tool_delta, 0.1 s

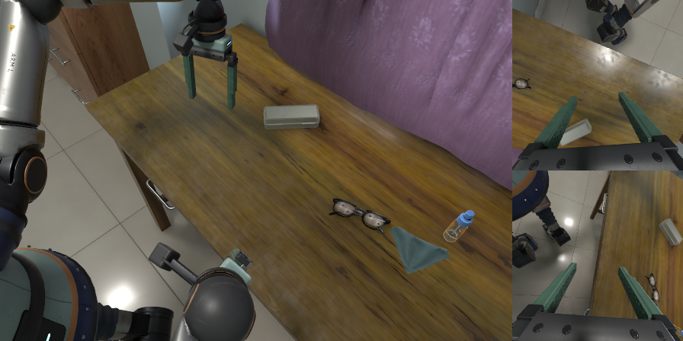R -72 570 211, -13 87 47, 66 -28 70, 80. L -105 534 589, -6 99 -16, -93 0 36, 80. Camera 1508, -2 80 59, 100 2 0

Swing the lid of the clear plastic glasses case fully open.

R499506519486510520500 L465480512508505461500
